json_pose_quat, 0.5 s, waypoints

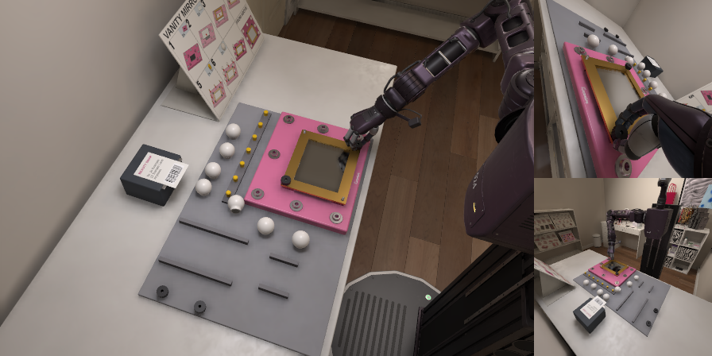R 334 -267 63, 0 1 -100, 83 55 0, 17, tips 8 25 103, 20 54 105, 6 56 105, -9 36 47, -18 35 43. Base. Camera 380 520 943, 14 -56 -82, -95 -31 4
{"arm": {"position": [0.334, -0.267, 0.063], "rotation": [0.002, -0.474, -0.880, -0.002], "gripper": 0.017, "thumb": [0.008, 0.025, 0.103], "index": [0.020, 0.054, 0.105], "middle": [0.006, 0.056, 0.105], "ring": [-0.009, 0.036, 0.047], "little": [-0.018, 0.035, 0.043]}, "base": [0.000, 0.000, 0.000]}

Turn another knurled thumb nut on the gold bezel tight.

{"arm": {"position": [0.336, -0.266, 0.063], "rotation": [-0.002, -0.636, -0.771, -0.002], "gripper": 0.002, "thumb": [0.021, 0.058, 0.086], "index": [0.018, 0.039, 0.099], "middle": [0.005, 0.039, 0.097], "ring": [-0.008, 0.035, 0.048]}, "base": [0.000, 0.000, -0.001]}
